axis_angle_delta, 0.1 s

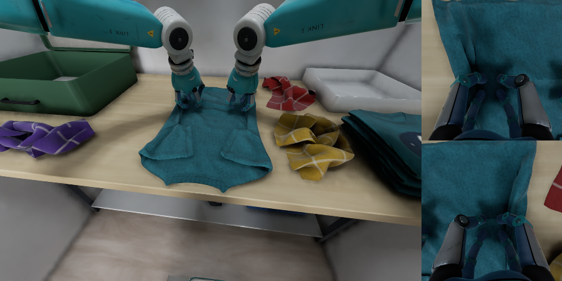R 614 -41 832, 37 4 -93, -68 -68 -29, 33, tips 0 -21 123, 20 0 123, 0 25 125, -21 0 124. L 621 110 828, 37 -6 -93, 63 -72 30, 34, tips 0 21 123, 20 0 123, 0 -26 125, -21 0 124. Base. Head 5 42. Camera 161 8 1069, 74 7 -67, 9 -100 0

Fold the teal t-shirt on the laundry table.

right position: -0.9 0.1 1.4; rotation: -0.07 1.00 0.01 2.4; gripper: 3.8; thumb: 0.0 -0.4 0.0; index: 0.5 0.0 0.0; middle: 0.0 0.1 -0.2; ring: -0.5 0.0 0.0
left position: -0.8 0.1 1.9; rotation: 0.16 0.99 -0.01 2.1; gripper: 4.0; thumb: 0.0 0.4 0.0; index: 0.5 0.0 0.0; middle: 0.0 -0.1 -0.2; ring: -0.4 0.0 -0.1
base: 0.0 0.0 0.0
head: -0.1 -0.1
